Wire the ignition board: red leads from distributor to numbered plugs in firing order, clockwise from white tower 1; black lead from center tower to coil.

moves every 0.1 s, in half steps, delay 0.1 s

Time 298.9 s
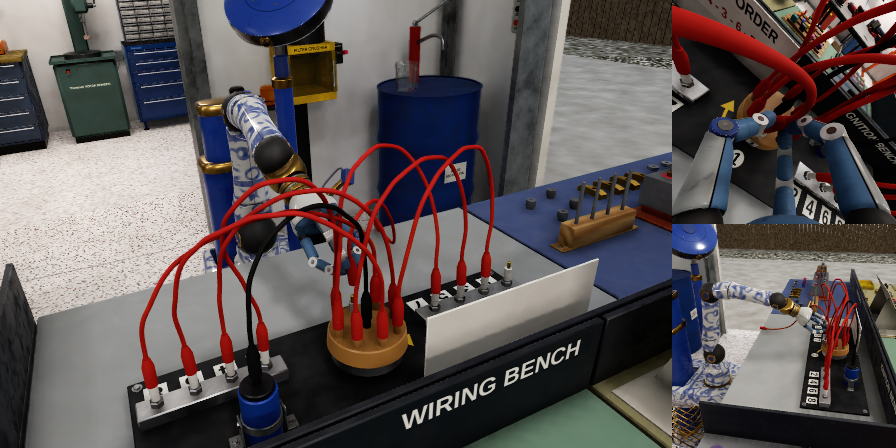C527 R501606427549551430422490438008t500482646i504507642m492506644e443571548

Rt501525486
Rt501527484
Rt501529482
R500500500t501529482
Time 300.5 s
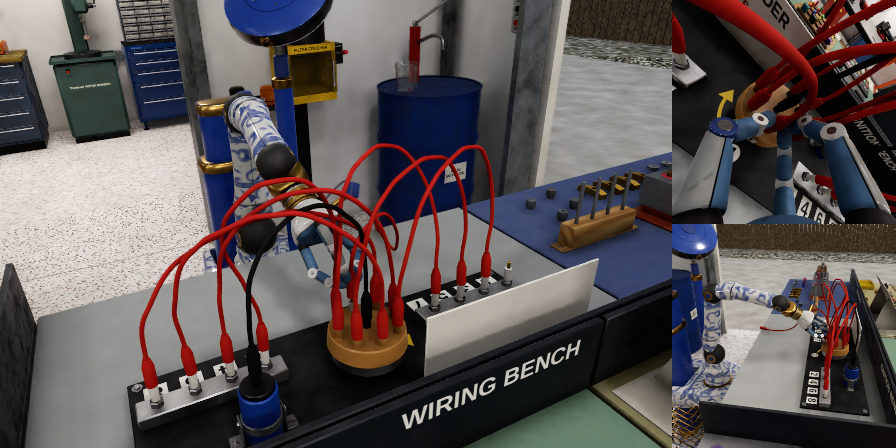C527 R501611426547556432426483435009t500482646i504507642m491506644e444571546

R500514500t501529482i491479487m504483493
R500518500t501531479i487478483m508481490
R500520500t501533478i484476480m511480487
R499522498t501533477i483475478m512479486
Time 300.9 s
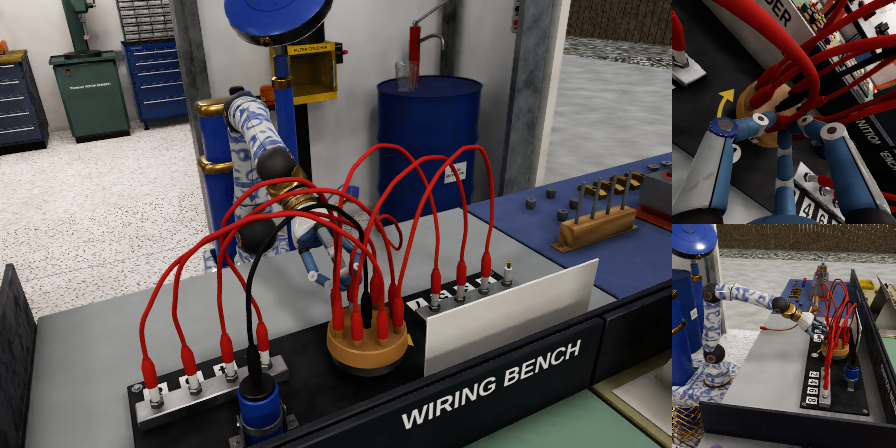C527 R501612426548555431426483435008t500482645i505507642m492506644e444571546

R501526497t501533477i484475479
R501528497t500530482i476482477m527483474
hold
hold
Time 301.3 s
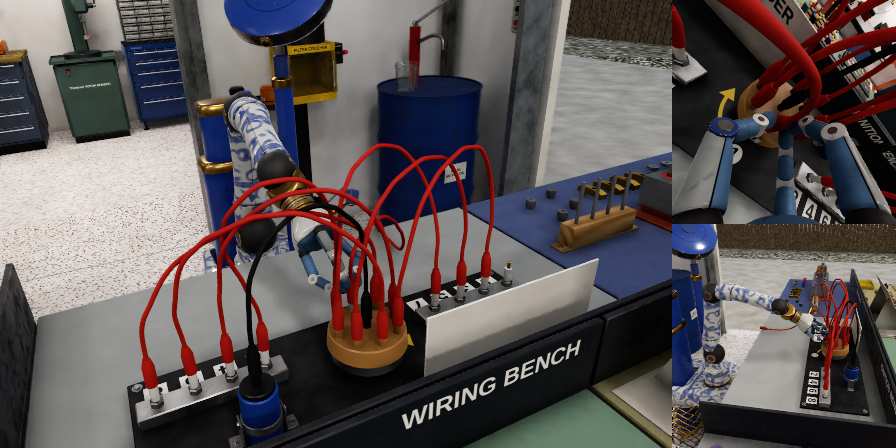C527 R501614426548554431426483435008t500483645i504508642m493507643e444571546

hold
R500510496
R500502496
R498498496
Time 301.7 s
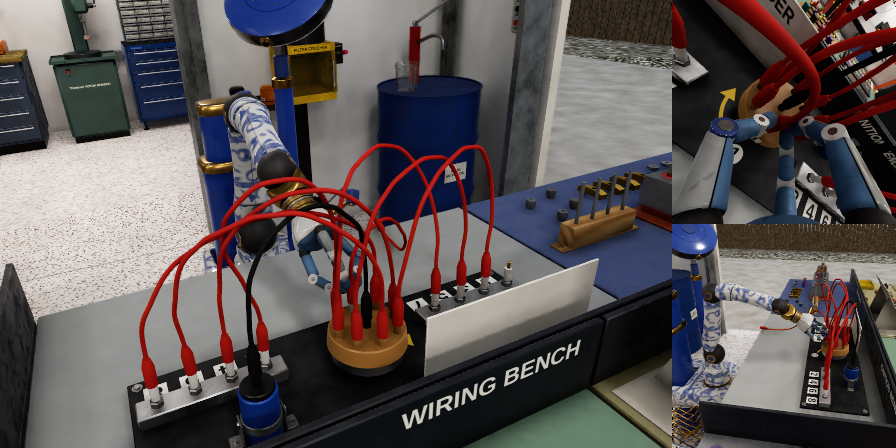C527 R501614426548555432426483435008t500483645i504509642m493508643e444571546

R498496496
hold
hold
hold
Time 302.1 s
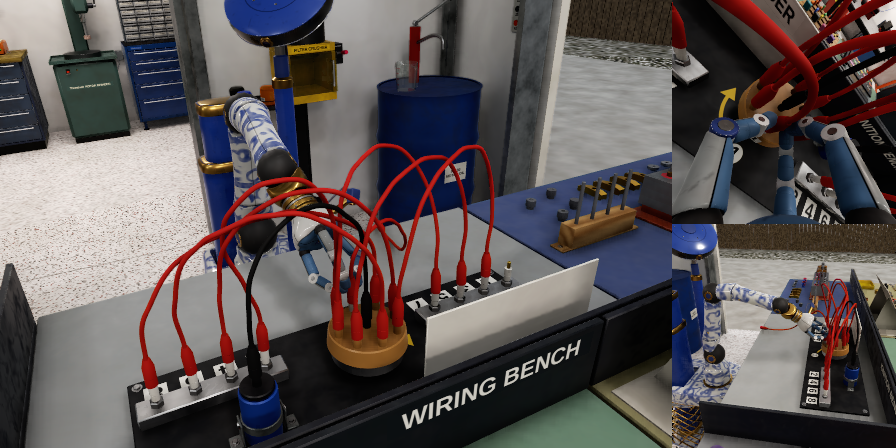C527 R501614426548556432426483435008t500483645i503508642m493507643e445571545

R500496500t500516492i488489490m515490489
R501494502t500501500i499500500m501500500
Rt500499500i501500500m499500500
R502494504t500499500i501500500m499501500
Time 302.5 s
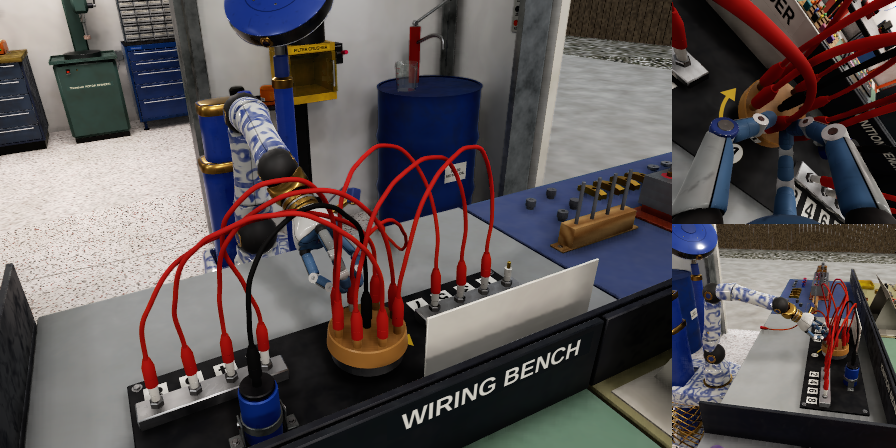C527 R501613426547556432426483435011t500481646i504510643m491508644e444571546

R499492507t500499499i502500499m499501499
R494488511t500498499i502501499m499501499
R486480519t500492500i513504502m491504501
R482472525502498499500t500493501i515504503m489505502
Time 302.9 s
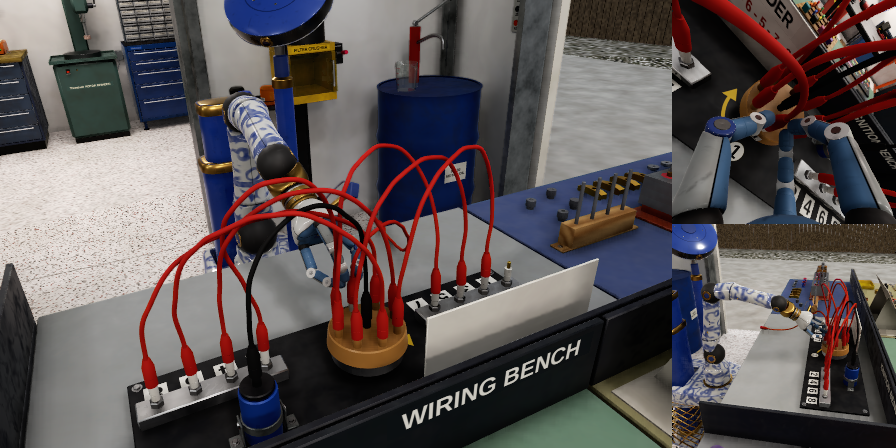C527 R500611428547555432426483435015t500479645i506510642m490509644e444571547

R481464532501488502500t500496501i513503503m490504502
R483464536499478507500i508501503m494502502
R490468543498470510500i504500502m496501501
R501476548498466510500
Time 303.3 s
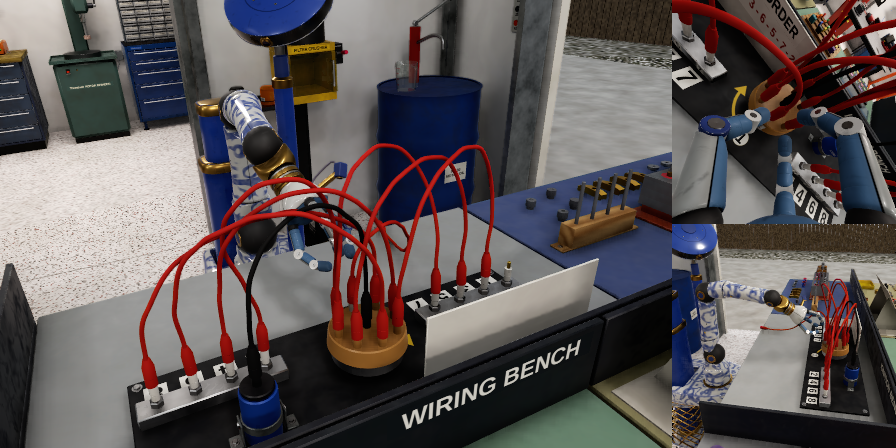C527 R497604435553557437434481427036t500473646i522514646m479513646e440571552

R510484550498462510500i501500500
R517490549498462512500
R521496550498462512500
R523500549498464512500
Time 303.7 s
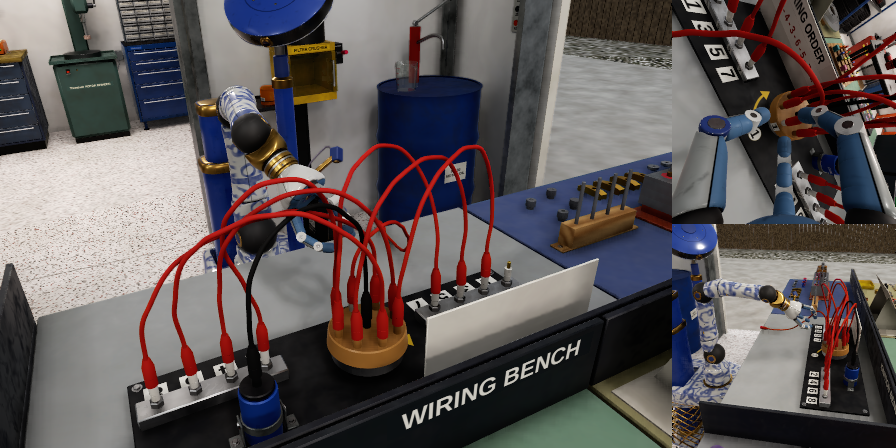C527 R500601447563560451457475413037t500473646i523514647m477514646e438571555

R523504549498464510500
R521506550499462509500
R519508550500462511500
R521510550498464512500
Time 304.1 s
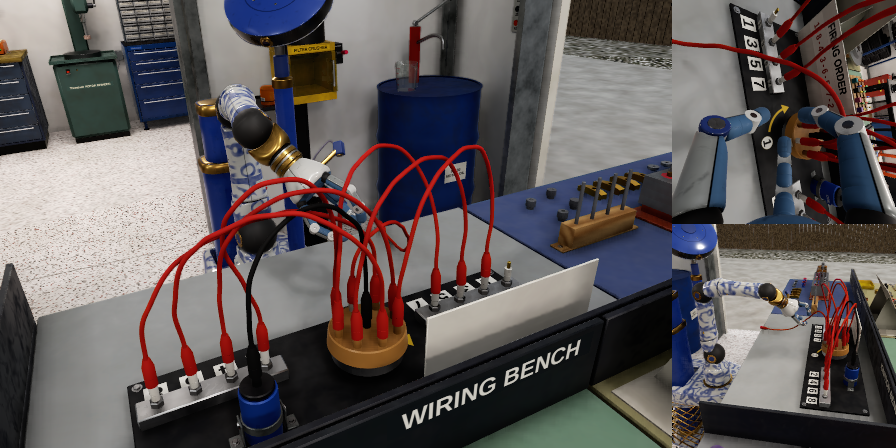C527 R504602458570564468484471406037t500473646i523514647m477514646e438571555

R521510550498464510500
R519510550498462510500
R519510549498462512500
R519512549498464512500
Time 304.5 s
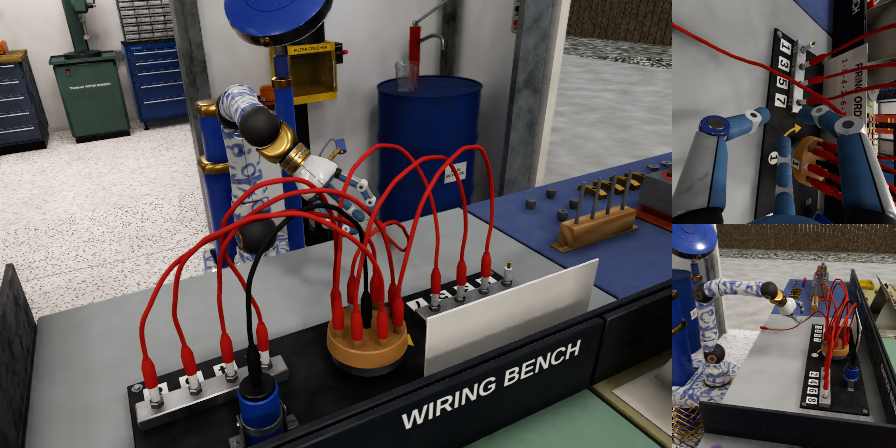C527 R509604469571569486512468406037t500473646i523514647m477514646e438571555

R519514550498464512500
R519512550498462512500
R521512550498462512500
R521512550498464510500
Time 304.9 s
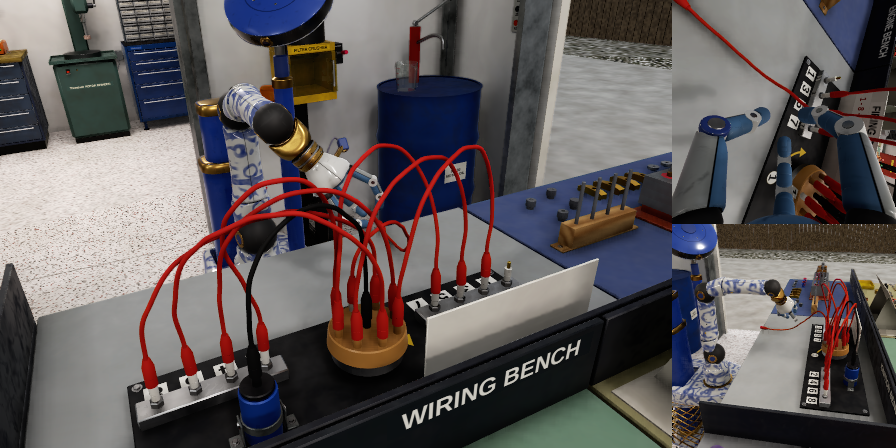C527 R513607480566575503539469413038t500473646i523514647m477514646e440571553

R519512550498464510500
R519512550498464512500
R521512550498462512500
R521512550500462511500
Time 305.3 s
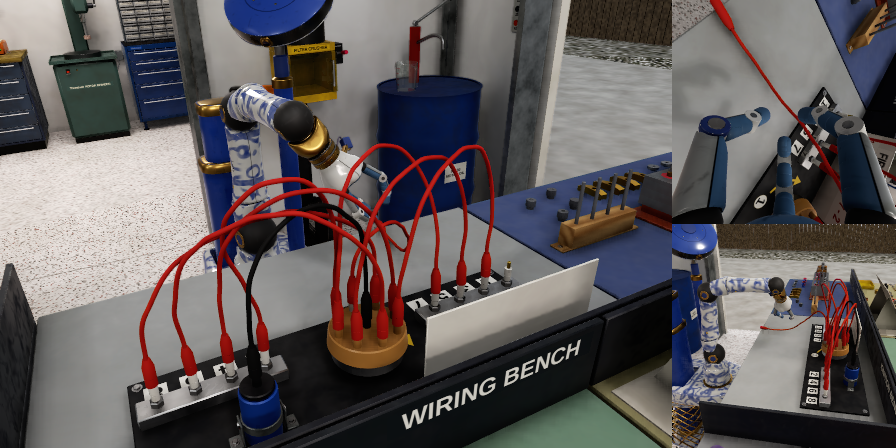C527 R517610491557580518563471428038t500473646i523514647m477514646e442571551

R519512550500464511500
R522512552498464510500
R522512552498464510500
R521512550498464510500
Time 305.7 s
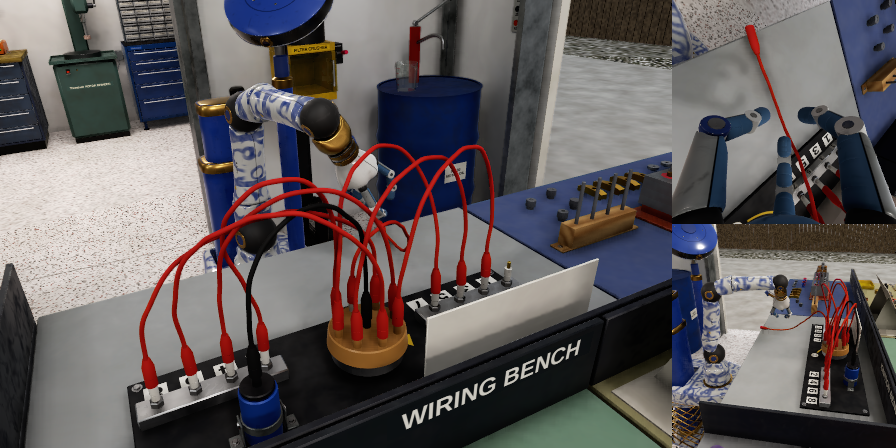C527 R521612503545584531582476448038t500473646i523514647m477514646e445571549

R521514550498464512500
R520514552498464512500
R520516552498462510500
R517520551498462510500
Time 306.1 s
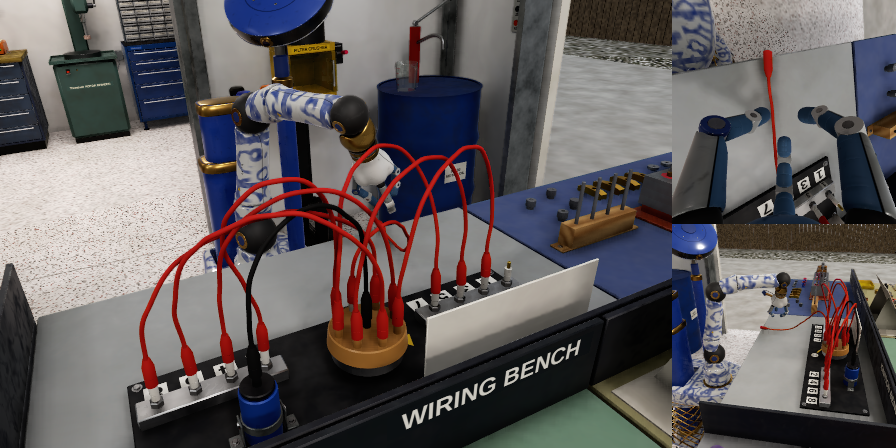C527 R525616514528588539594482471038t500473646i523514647m477514646e449571546

R516526548498464510500
R513530547498464510500
R509536542498464512500
R507542536498464512500
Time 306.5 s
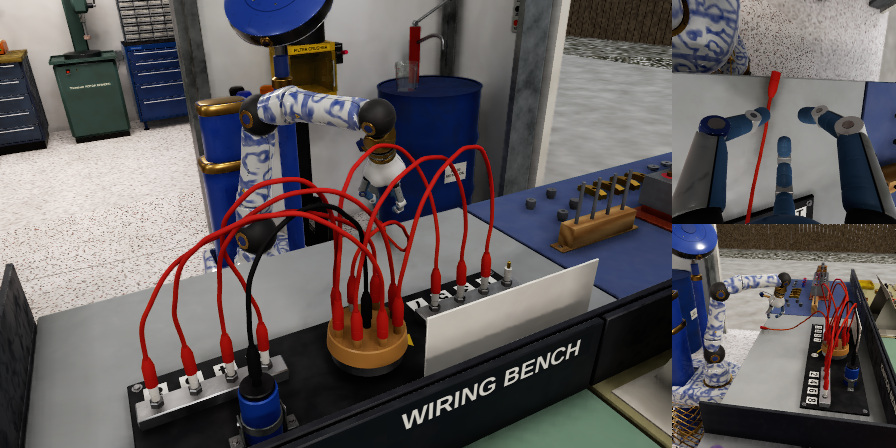C527 R527621524511590542599489498038t500473646i523514647m477514646e454572545

R501544528497470508500
R497542523498478505500
R497536519500488504500
R497528514
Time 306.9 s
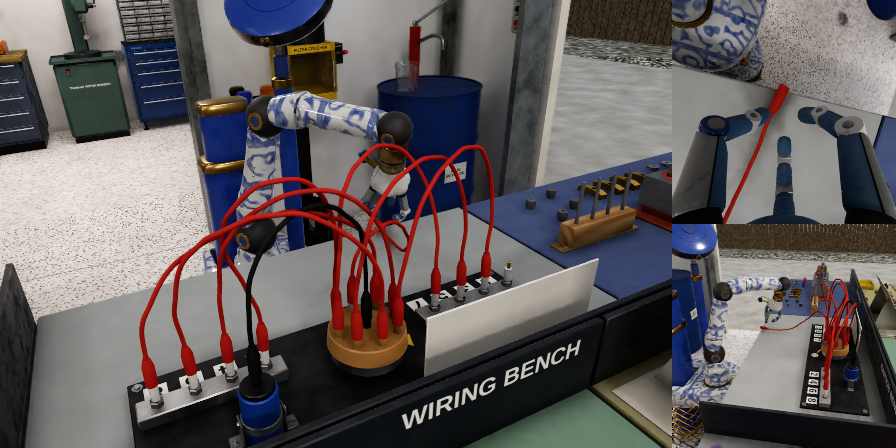C527 R527631530497591542598495518038t500473646i523514647m477514646e458573544

hold
R499504503
hold
hold
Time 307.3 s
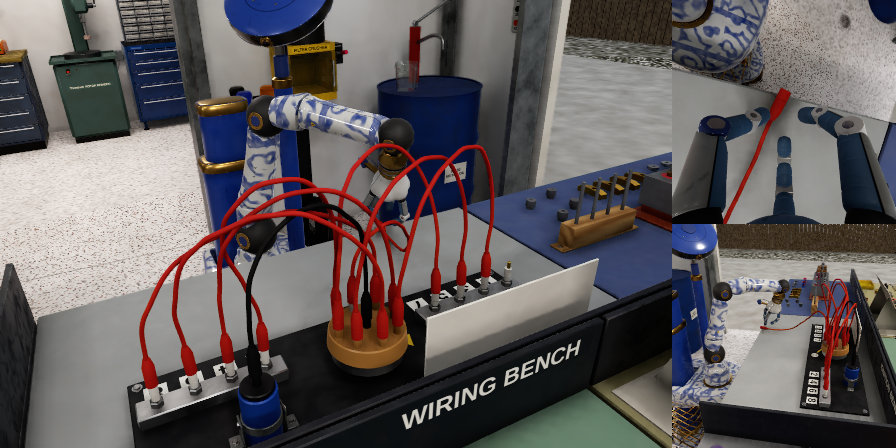C527 R527633531496591542598496519038t500473646i523514647m477514646e458573544

R499510507
R497522514
R496530517499500498500
R496534517
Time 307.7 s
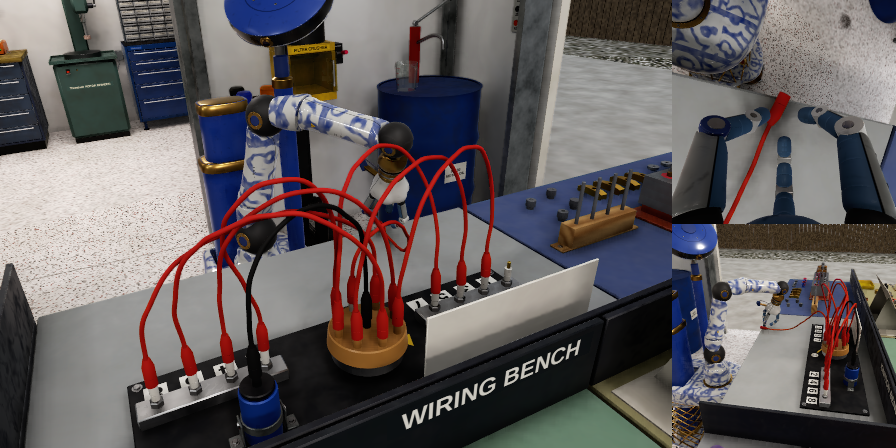C527 R527637533496591542598495519038t500473646i523514647m477514646e458573545

R497530512
R499520507
R499510503
hold
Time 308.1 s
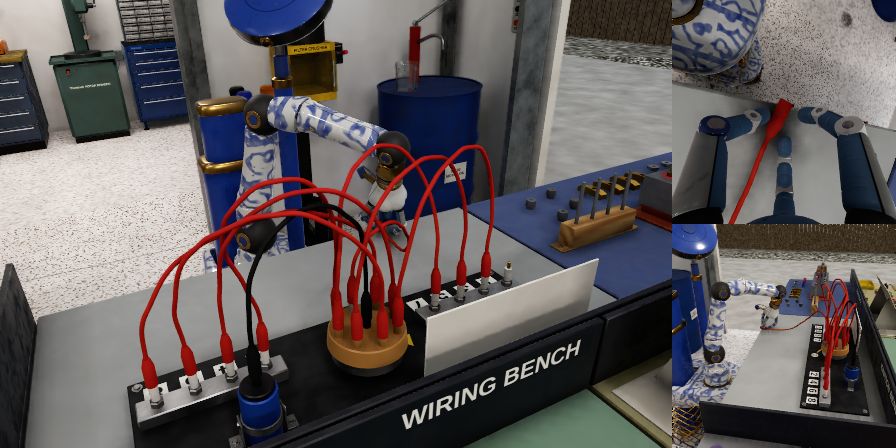C527 R526642535497591542598495519036t500473646i523514647m479513645e456572546

Rm497500502
Rm496500502
Rt500502500i498498500m498499502
R499504503t500504500i496497500m501498502
R499508503t500504500
R501510502t500504500i496498500m501498501
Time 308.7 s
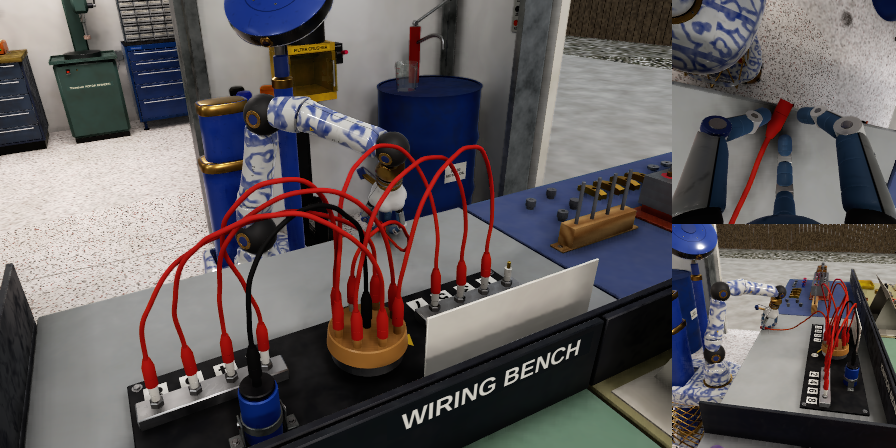C527 R526642535497591542598494519031t500475646i521512647m482512645e456572546

R500510500t500504500i496498500m501498502
R498510501t500504500i496498500
R498512501t500504500i496498500m499498502
Rt500499500i496497500m494500502
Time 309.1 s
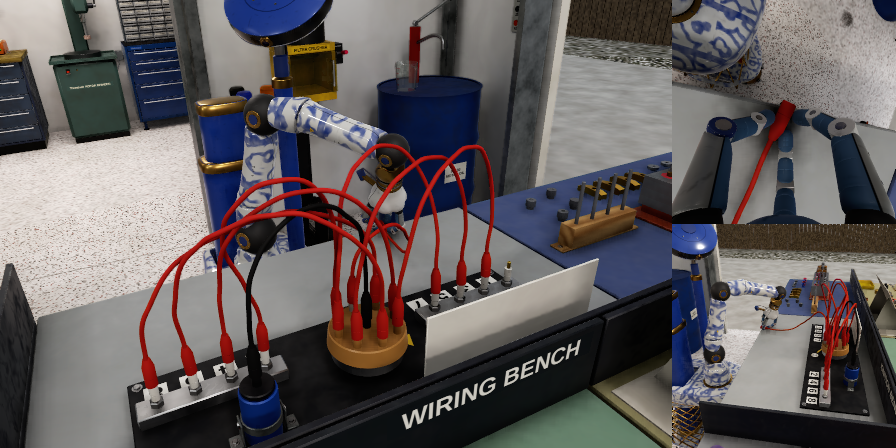C527 R526643535497591542598495519020t500480646i517510647m489510645e456572546

Ri496497500
Rt500505498i493496496m502495499
Rt500517493i480488486m516488490
Rt500527485i469482474m527481478
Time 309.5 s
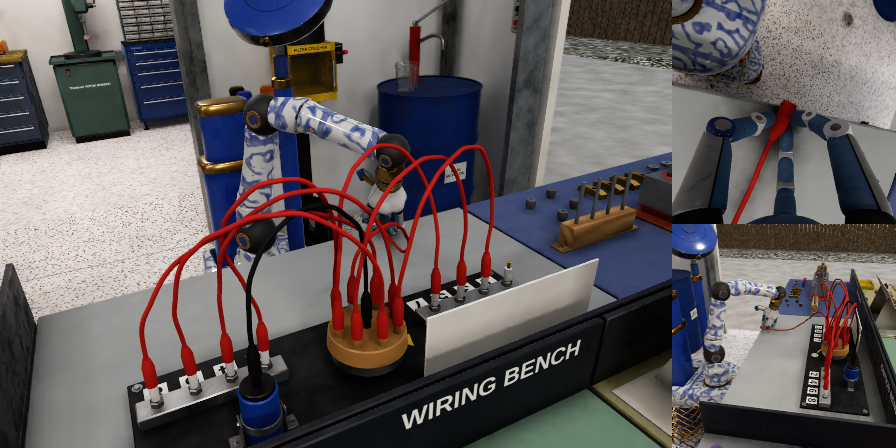C527 R526643535497591542598495519017t500480645i514508647m489509644e457572546

Rt500529482i471481474m529480474
Rt500528483i478481479m525480476
Ri480480480
Rm525479476
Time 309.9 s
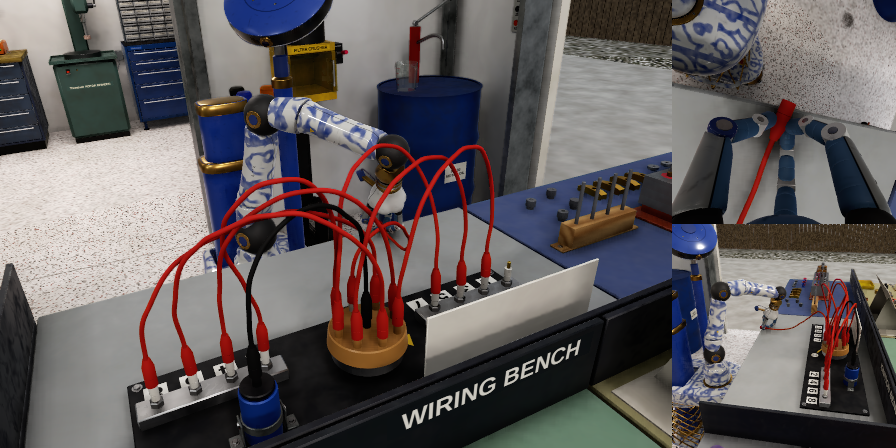C527 R525643535496591542598496519009t500482645i505508642m494508643e457572546

hold
R504506500i481479481
R504496500
R503480501499500498500
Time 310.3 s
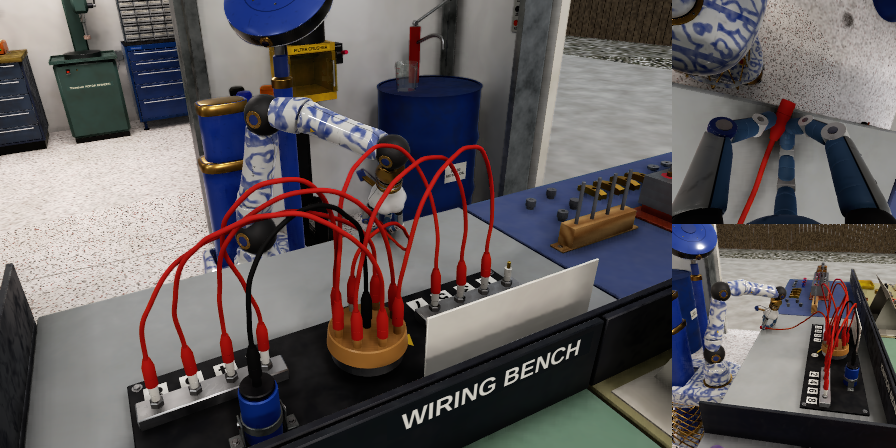C527 R526643535496591542598496519008t500482645i505507642m494508643e457572546

R501458502495500498500t499527485i484479484m521479479
R500444500488500497500t499521489i491483490m515482486
R509434490478502494500t499522488i492483491m514483486
R520430474470502491500t499524487i492483491
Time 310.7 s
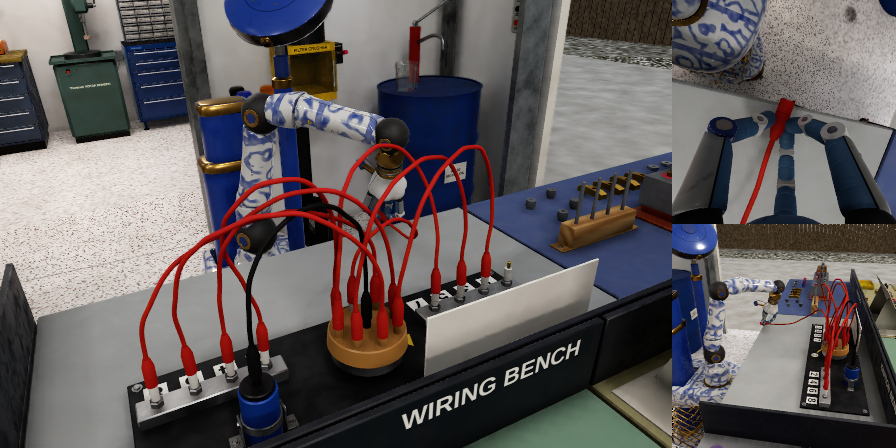C527 R526634535498593536598495519009t500481645i506507643m494507643e455572547

R534438457466502491500t499526486i491482490m516482485
R545452446463502490500t499529483i488480487m519480481
R551466437461502490500t499531480i485479484m521479478
R554474433461502490500t499533478i483478482m522478476
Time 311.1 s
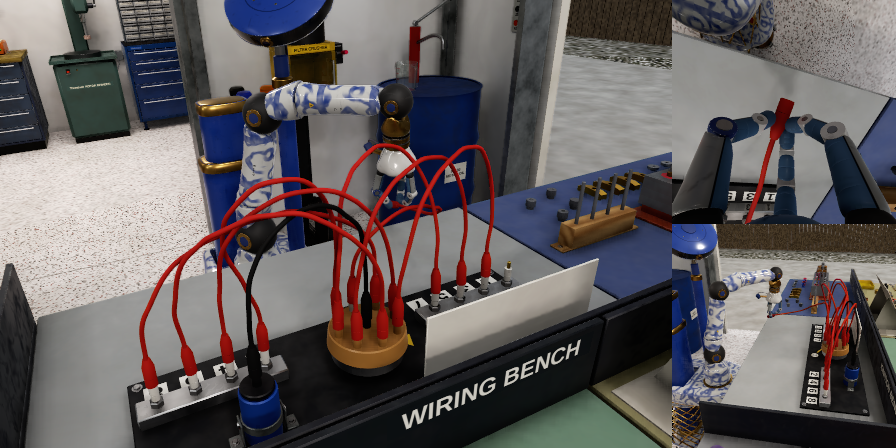C527 R534623525505599511598493519008t500481645i506506643m495507643e455572548

R555478431461502490500t499531480i484478482e533506497
R554480432460502489500t499530481i484478483e532506499
R554480433460502489500e530508498
R555480431460502489500t499530481i485478484m521478477
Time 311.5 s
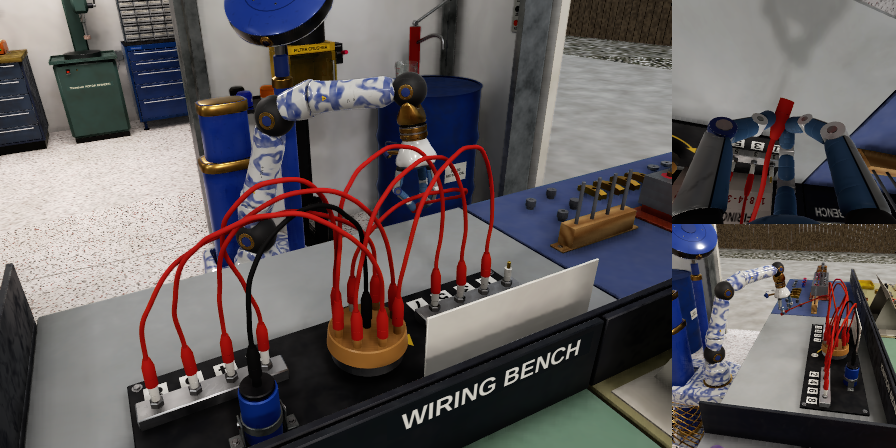C527 R546618510512598484598492520008t500481645i506506643m495507643e463573546

R555480431460502489500
R554480432460502489500t499531480i486477484
R555480431460502489500
R555482431461502490500t499531480i487477485
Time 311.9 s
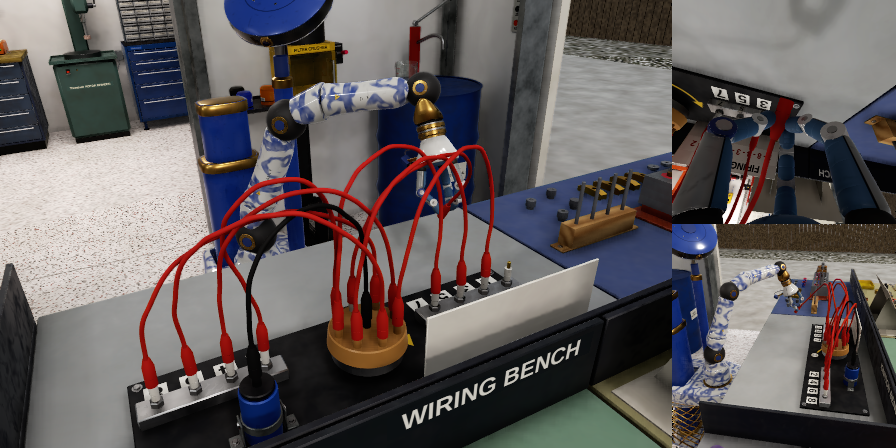C527 R557613495518589458597490521008t500481645i506506643m495507643e470576545

R555484431461500490500
R555484429460500489500
R552488428460502489500t499531480i488477486m520477478
R551494431461502490500
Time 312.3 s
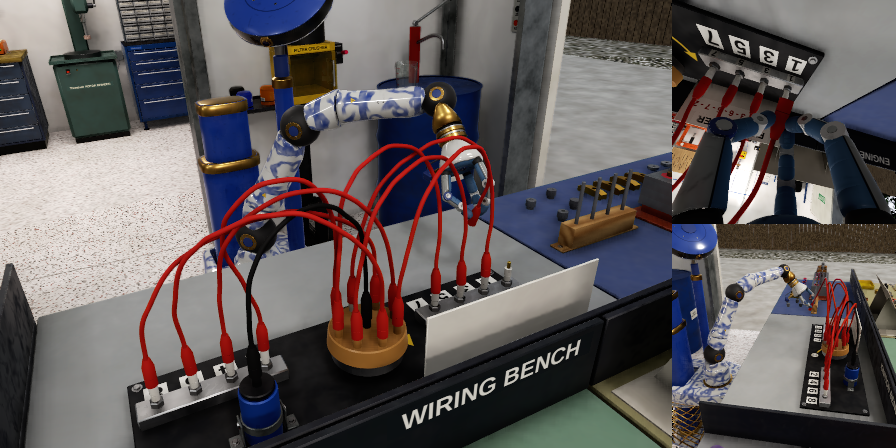C527 R569609479523573435597490523008t500481645i506506643m495507642e477579544

R544506434464500491500t499531479i489477486
R535518439468500492500
R524528453475500493500t499532480i490477487m519477478
R515530463482500494500t499532479
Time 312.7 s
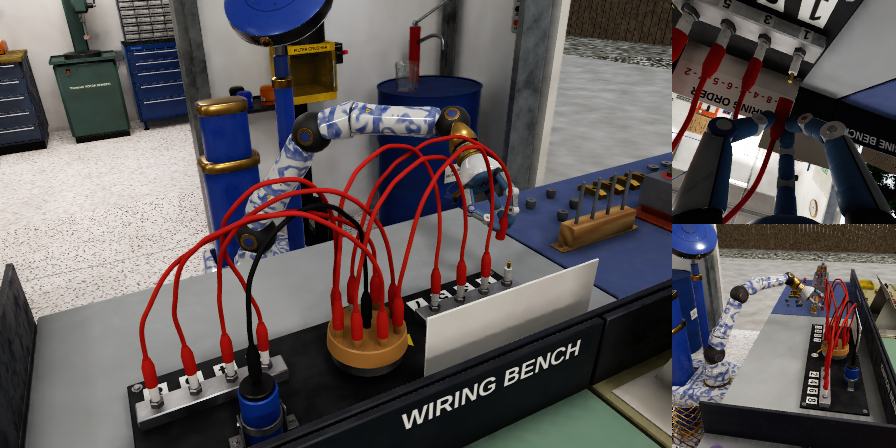C527 R577610466526554420596490524008t500481645i507506643m495507643e484583543

R507526471490500498500
R507520480t499527484i496481493m513478484
R502510488t499524486i500485495m509480487
R500504496t499524486i499485495
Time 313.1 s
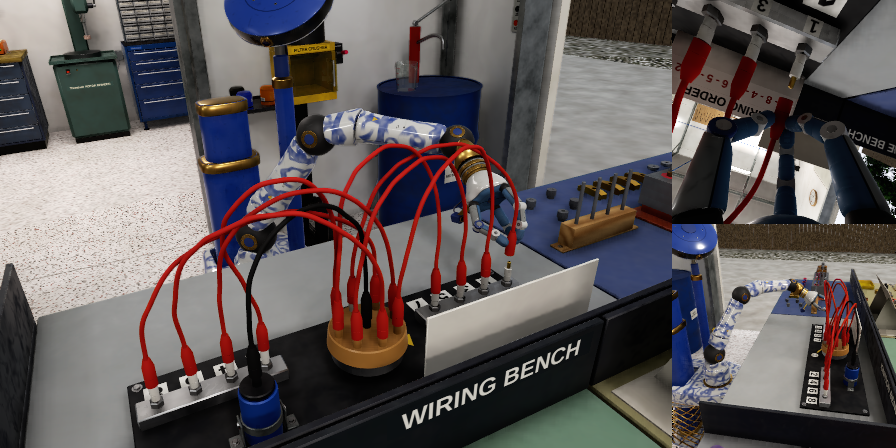C527 R579615460527549417596490525008t500481645i507505644m495507643e487585542

R499500498499500498500t499527484
R500500500t499529482
R498500501500500500500t499528483
Rt499527484
hold
